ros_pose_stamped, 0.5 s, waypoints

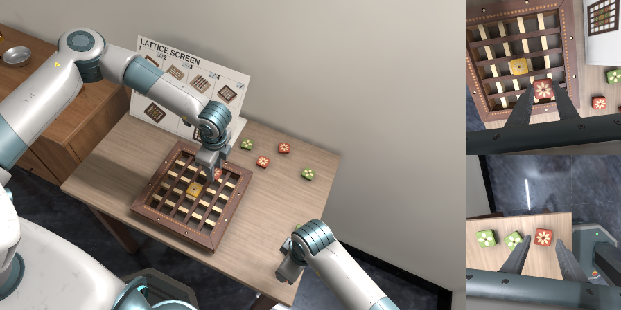R 359 -404 58, 0 0 -100, -97 24 0, 53. L 522 -95 108, 1 0 -100, 100 -3 1, 39. Base. Camera 98 -303 940, 51 18 -84, 41 -91 5
right_pose: {position: {x: 0.3589, y: -0.4036, z: 0.0582}, orientation: {x: 0.618, y: -0.787, z: -0.002, w: 0.000}}
right_gripper: {position: 0.0529}
left_pose: {position: {x: 0.5218, y: -0.0952, z: 0.1077}, orientation: {x: 0.716, y: 0.698, z: 0.004, w: 0.005}}
left_gripper: {position: 0.0389}
base: {forward: 0.0000, left: 0.0000, turn_left: 0.000}

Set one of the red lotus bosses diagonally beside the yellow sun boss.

right_pose: {position: {x: 0.3589, y: -0.4035, z: 0.0584}, orientation: {x: 0.618, y: -0.787, z: -0.001, w: 0.000}}
left_pose: {position: {x: 0.4257, y: -0.0064, z: 0.0833}, orientation: {x: 0.711, y: 0.704, z: 0.000, w: -0.002}}
left_gripper: {position: 0.0000}
